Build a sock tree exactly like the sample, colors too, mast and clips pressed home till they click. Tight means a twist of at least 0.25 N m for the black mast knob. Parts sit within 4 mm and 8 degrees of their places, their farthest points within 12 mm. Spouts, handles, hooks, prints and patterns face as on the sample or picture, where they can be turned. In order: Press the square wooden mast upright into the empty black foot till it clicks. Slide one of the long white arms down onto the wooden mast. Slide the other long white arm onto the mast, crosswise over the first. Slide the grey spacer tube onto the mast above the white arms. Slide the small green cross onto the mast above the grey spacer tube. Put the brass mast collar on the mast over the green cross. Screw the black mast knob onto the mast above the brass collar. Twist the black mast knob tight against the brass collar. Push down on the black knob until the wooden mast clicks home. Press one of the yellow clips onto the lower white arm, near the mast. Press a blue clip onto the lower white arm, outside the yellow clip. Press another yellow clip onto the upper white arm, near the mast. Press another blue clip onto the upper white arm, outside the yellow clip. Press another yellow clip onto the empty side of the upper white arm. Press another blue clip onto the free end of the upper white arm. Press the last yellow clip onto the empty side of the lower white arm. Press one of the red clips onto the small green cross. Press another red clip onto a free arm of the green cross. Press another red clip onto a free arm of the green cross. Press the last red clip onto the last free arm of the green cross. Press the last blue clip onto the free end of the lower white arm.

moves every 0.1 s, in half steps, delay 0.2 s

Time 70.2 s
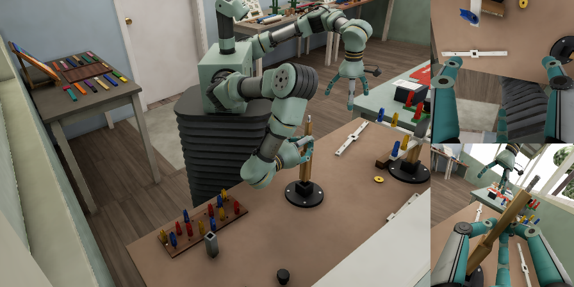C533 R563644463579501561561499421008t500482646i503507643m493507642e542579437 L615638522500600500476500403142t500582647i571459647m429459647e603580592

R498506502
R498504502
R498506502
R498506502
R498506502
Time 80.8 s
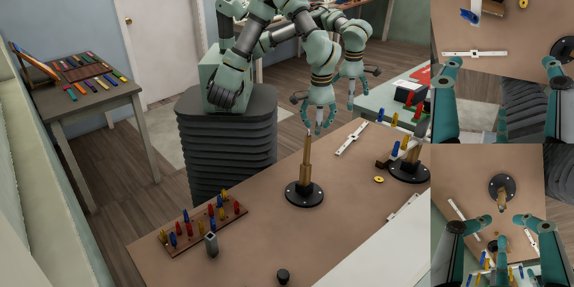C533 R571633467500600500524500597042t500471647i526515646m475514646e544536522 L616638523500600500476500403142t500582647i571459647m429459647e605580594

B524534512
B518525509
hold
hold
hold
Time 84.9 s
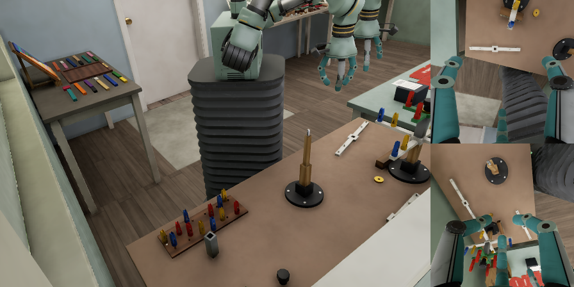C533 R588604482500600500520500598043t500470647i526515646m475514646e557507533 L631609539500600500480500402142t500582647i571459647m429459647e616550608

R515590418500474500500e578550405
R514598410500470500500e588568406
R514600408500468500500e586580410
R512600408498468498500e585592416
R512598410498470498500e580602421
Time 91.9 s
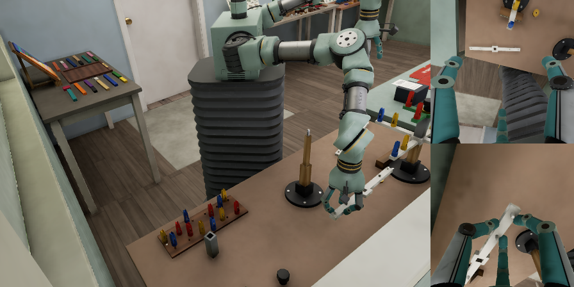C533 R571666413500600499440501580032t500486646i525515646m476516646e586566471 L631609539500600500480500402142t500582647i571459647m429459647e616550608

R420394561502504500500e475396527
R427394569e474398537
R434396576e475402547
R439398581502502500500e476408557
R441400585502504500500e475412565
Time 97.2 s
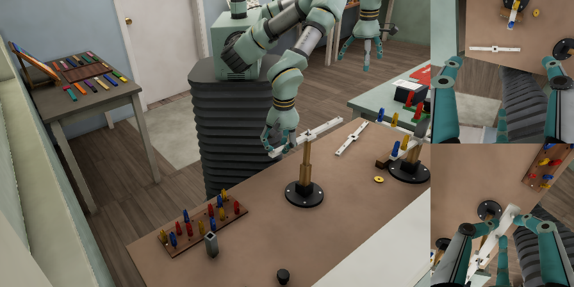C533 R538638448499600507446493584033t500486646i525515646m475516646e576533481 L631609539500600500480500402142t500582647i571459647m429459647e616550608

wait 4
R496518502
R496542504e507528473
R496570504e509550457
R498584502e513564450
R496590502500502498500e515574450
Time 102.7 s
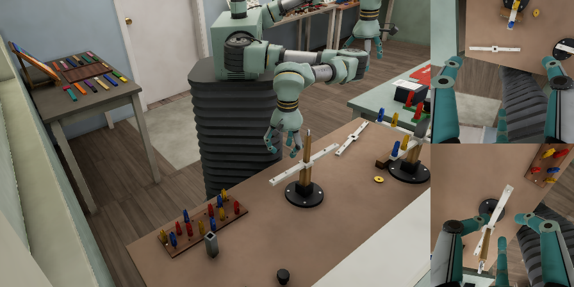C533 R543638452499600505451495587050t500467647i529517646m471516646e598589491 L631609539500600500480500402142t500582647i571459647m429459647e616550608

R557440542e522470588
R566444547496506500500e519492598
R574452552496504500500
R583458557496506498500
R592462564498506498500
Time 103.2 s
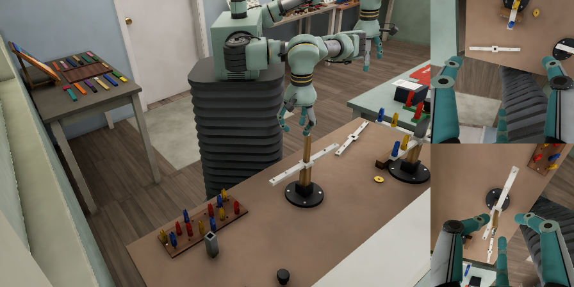C533 R556625461499600501454498589050t500467647i529517646m471516646e603582509 L631609539500600500480500402142t500582647i571459647m429459647e616550608

R594466564498508498500e500512623
R583470557e496534591
R566476549500506498500e496566553
R548482537e496572521
R530488519e497548506
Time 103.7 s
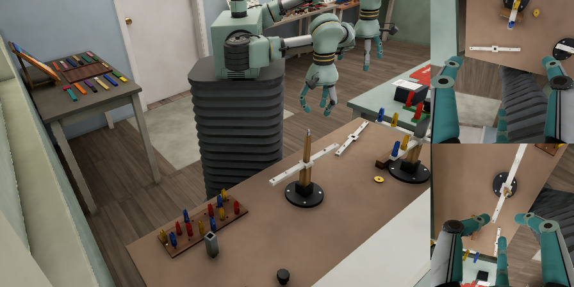C533 R574619473500600499458500591050t500467647i529517646m471516646e603583530 L631609539500600500480500402142t500582647i571459647m429459647e616550608

R515494504500502500500e498524498
R502496500
hold
hold
hold
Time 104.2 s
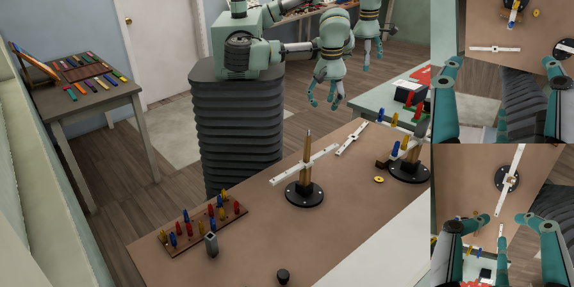C533 R579617476500600500460500592050t500467647i529517646m471516646e602592532 L631609539500600500480500402142t500582647i571459647m429459647e616550608

R495490494500508498500
R494480487500518498500
R494470479500528498500e503470475
R493466475500534500500e503464475
R493468475500532500500e503464475
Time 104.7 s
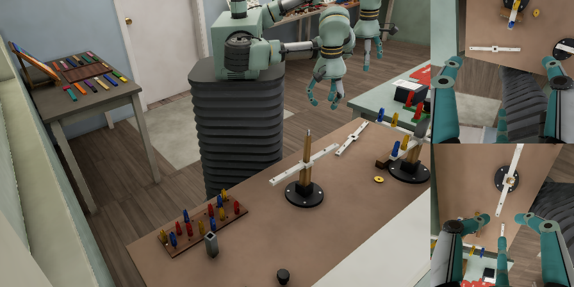C533 R579615474500600500468500595050t500467647i529517646m471516646e603590530 L631609539500600500480500402142t500582647i571459647m429459647e616550608

R494472479500528500500e502470480 Le501504494
R496478484500520500500e500478486
R497484490500514500500e499482492
Re500492500
hold
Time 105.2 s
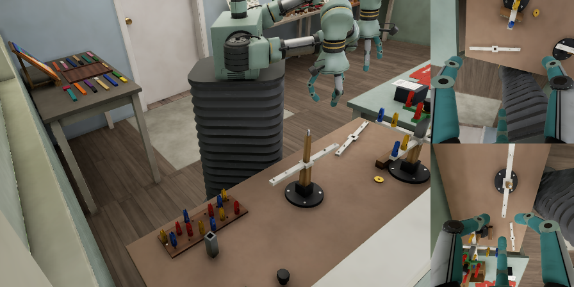C533 R578610470500600500485500599050t500467647i529517646m471516646e603583526 L631609539500600500480500402142t500582647i571459647m429459647e616550608

hold
hold
hold
B500500499
B496496490
B489489473
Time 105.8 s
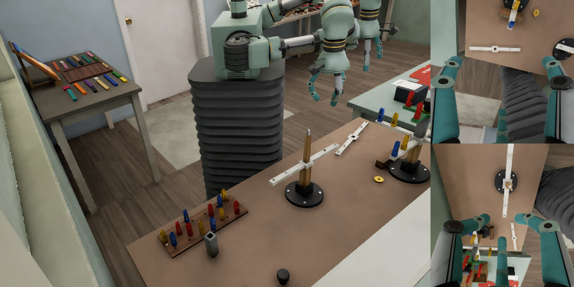C533 R578609469500600500487500599050t500467647i529517646m471516646e603582526 L631609539500600500480500402142t500582647i571459647m429459647e616550608

B482482454
B477478441
B475476436
B476477440
B481481451
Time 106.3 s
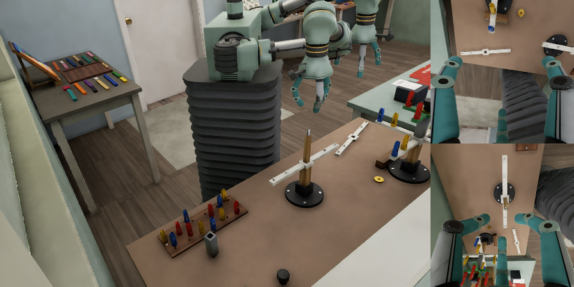C533 R554609456500600500501500600050t500467647i529517646m471516646e583581505 L616609518500600500467500406142t500582647i571459647m429459647e609550585

B488488468
B495495485
B499493486
B498484471
B496474452
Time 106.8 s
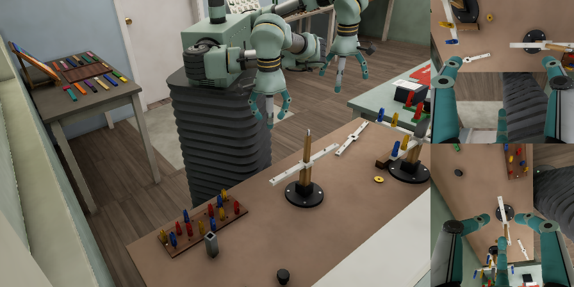C533 R529609446501600500514500599050t500467647i529517646m471516646e568582494 L599609500500600500455500411142t500582647i571459647m429459647e604551570

B494467440
B494464436
R488498497 B494466440
B495473452
B497484471
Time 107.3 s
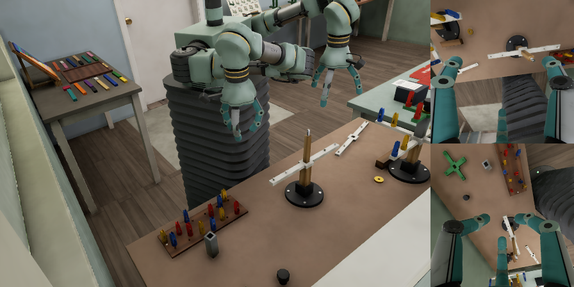C533 R502610431500600500530500595050t500467647i529517646m471516646e548582472 L579609473500600501441500419142t500582647i571459647m429459647e594550542

hold
hold
hold
hold
hold
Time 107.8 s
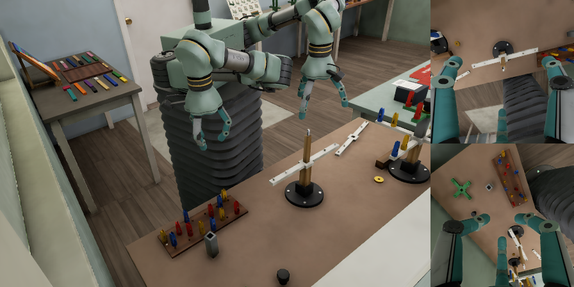C533 R486609427500600499538501592050t500467647i529517646m471516646e536582463 L567609461500600500434500425142t500582647i571459647m429459647e588550528

hold
hold
hold
hold
hold
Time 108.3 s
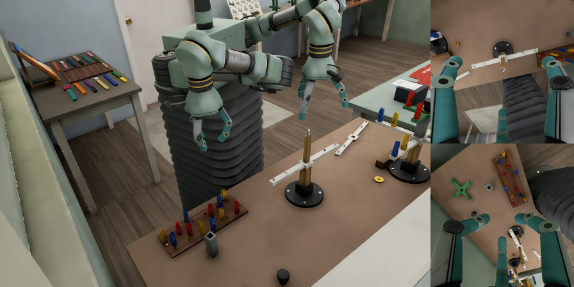C533 R485610425500600500539500592050t500467647i529517646m471516646e535582462 L565609459500600500434500425142t500582647i571459647m429459647e588550527

hold
hold
hold
hold
hold
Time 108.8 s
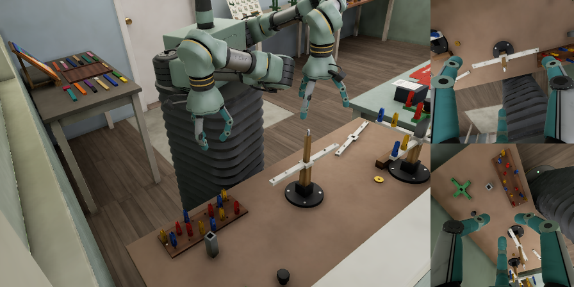C533 R486609426500600500538500592050t500467647i529517646m471516646e535582462 L566609460500600500434500425142t500582647i571459647m429459647e588550527

hold
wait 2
L498496504
L499496506
hold
hold
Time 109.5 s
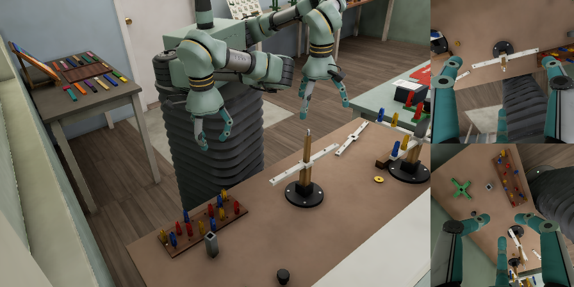C533 R485609426500600500538500592050t500467647i529517646m471516646e535582462 L566609460500600500434500425142t500582647i571459647m429459647e588550527

L498496504
hold
hold
R498498502 L517520524500512500500t500492500i493504500m507504500
R498498500 L535544546500526500500t500488500i489506500m511506500
L558572570500542500500t500489500i490506500m510506500
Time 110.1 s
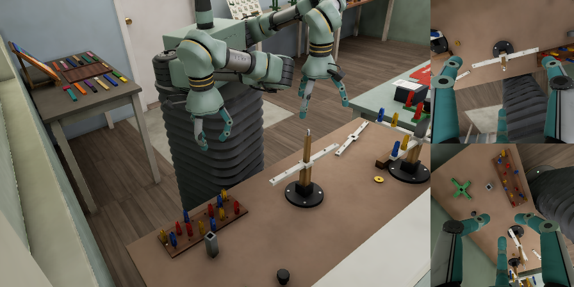C533 R485609426500600500538500592050t500467647i529517646m471516646e535582462 L566609460500600500434500425142t500582647i571459647m429459647e588550527

L570584585500550500500t500491500i491505500m509505500
L577594592500556500500t500494500i490506500m510506500
R498498504 L577596594500556500500t500495500i490506500m510506500
L575596592500556500500t500495500i491505500m509505500
R496498502 L573594592500556500500t500493500i490506500m510506500
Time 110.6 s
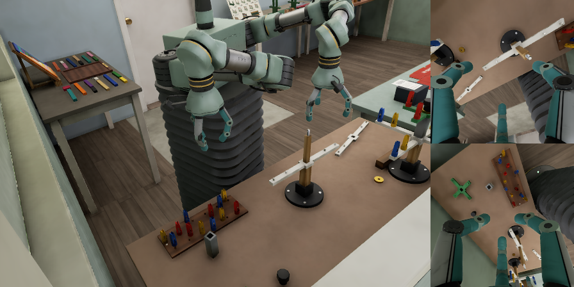C533 R485609425500600500538500592050t500467647i529517646m471516646e535582462 L579625476500600500413500451111t500566647i554469647m446469647e600558540

L575594592500556500500t500492500i490506500m510506500
L575594592500556500500t500492500i490506500m510506500
L575594592500556500500t500492500i490506500m510506500
L575594590500556500500t500491500i491505500m509505500
L575594590500556500500t500492500i495503500m505503500
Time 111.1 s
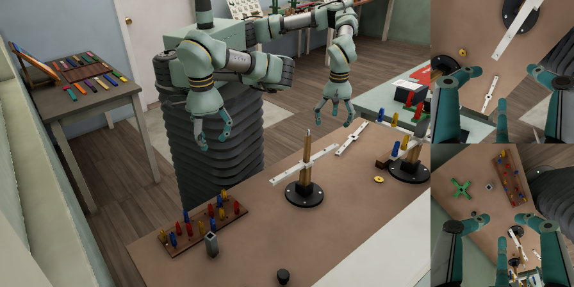C533 R485610426500600500538500592050t500467647i529517646m471516646e535582462 L595646496500600500400500491082t500555647i540477647m460477647e612569560

L575596590500556498500t500489500i496502500m504502500
L575594590500556498500t500496500
L575594590500558498500t500492498i487507496m513507496
L575592590500558500500t500496500i499500500m501500500
L572592586502556500500t500493499i494504498m506504498
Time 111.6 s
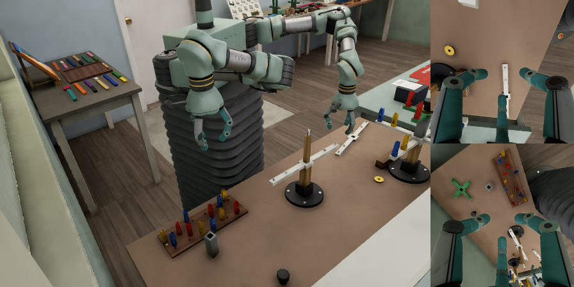C533 R485609426500600500538500592050t500467647i529517646m471516646e535582462 L611667515500600499405500532062t500543647i532481647m468481647e616579579

L563582577502548500500t500498500i506497501m494497501
L552570565500542498500t500499500
L533552545500528498500i505497501m495497501
L519538526500518498500
L505522509
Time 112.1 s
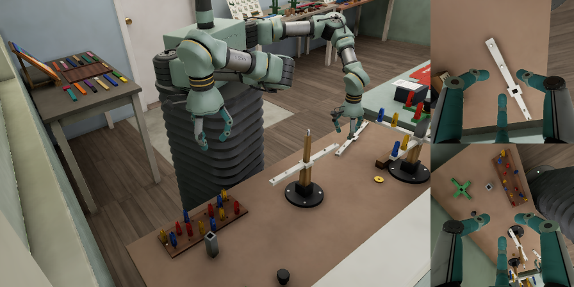C533 R485609426500600500538500592050t500467647i529517646m471516646e535582462 L626686532500600500424500564056t500537646i531482646m469482646e616588590

L500508502
hold
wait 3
R496498498 L496494498
R494500497 L496494496
hold
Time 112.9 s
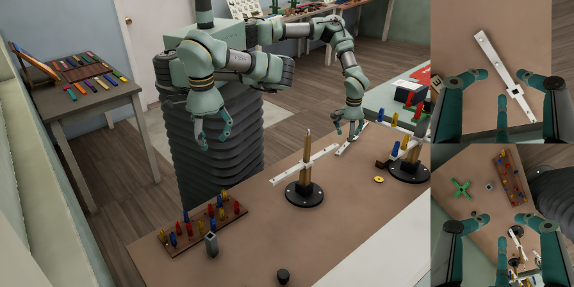C533 R485609426500600500538500592050t500467647i529517646m471516646e535582462 L627690535500600500427500568058t500537646i532482646m468482646e616591592

hold
hold
hold
hold
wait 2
L498516500
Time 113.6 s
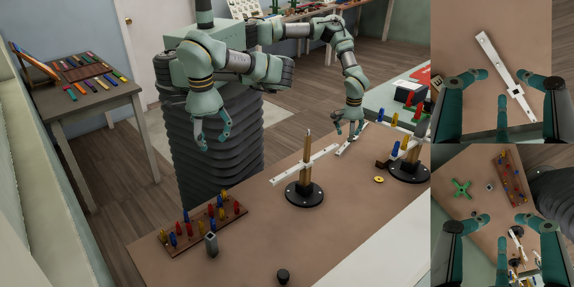C533 R485610425500600500538500592050t500467647i529517646m471516646e535582461 L627690534500600500427500568058t500537646i532482646m468482646e616591591

L498536500
L498552500
L500550500
L500540498
L498526498
L498512500
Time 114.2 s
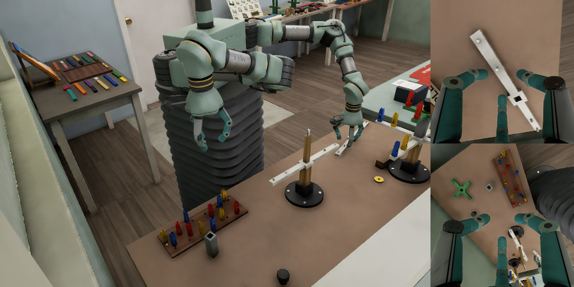C533 R485610425500600500538500592050t500467647i529517646m471516646e535582461 L627697534500600500427500568058t500537646i532482646m468482646e615596589

hold
hold
hold
Lt500485501i493504500m507504500
Lt500487503
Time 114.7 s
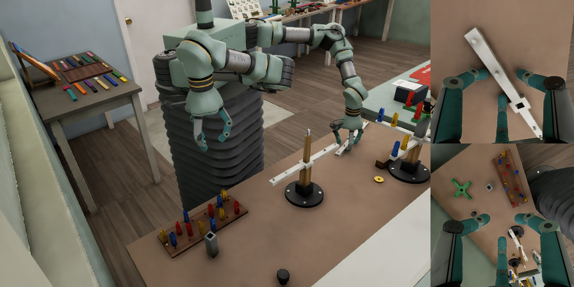C533 R485610425500600500538500592050t500467647i529517646m471516646e535582461 L628701534500600500427500568058t500537646i532482646m468482646e615598588

Lt500486502
Lt500484498
Lt500481497
R498498500 Lt500480495
Lt500479493i499503500m501503500
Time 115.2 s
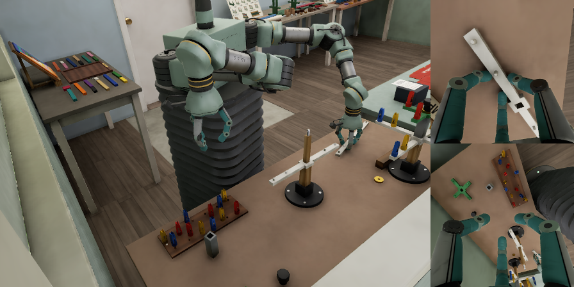C533 R485610425500600500538500592050t500467647i529517646m471516646e535582461 L628701534500600500427500568035t500516648i525484646m475484646e615598588

Lt500478490i498508500m502506500
Lt500480487i498514499m503512499
Lt500483487i497519498m504517498
Lt500488489i495521496m505521496
L496500500t500489489i493522494m507522495
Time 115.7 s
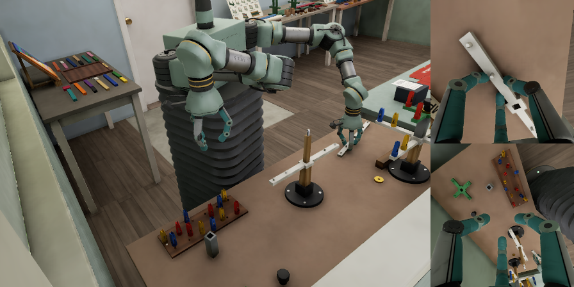C533 R485610425500600500538500592050t500467647i529517646m471516646e535582462 L628701534500600500427500568033t500511647i525481648m475481648e615598588

hold
L496494500
L494470499
L494442497500498500500
L488412485500488500500
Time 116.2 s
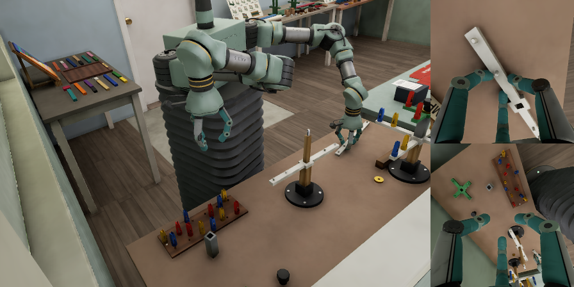C533 R485610425500600500538500592050t500467647i529517646m471516646e535582462 L627700534500600500427500568033t500519646i525489647m476488647e615597588

L479396474500476500500
L467390455500466500500
L457392442500462500500
L447400425500460500500
L440406416500458500500
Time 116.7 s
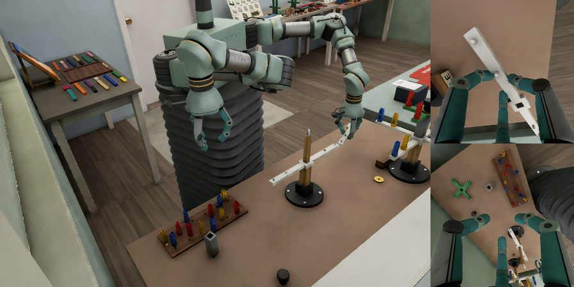C533 R485610425500600500538500592050t500467647i529517646m471516646e535582461 L624682529500600500418500557033t500519646i525489647m476489647e616589590

L435414409500458500500
L433420405500456500500
L429424401500458500500
L429426401500456500500
L429428401500458500500
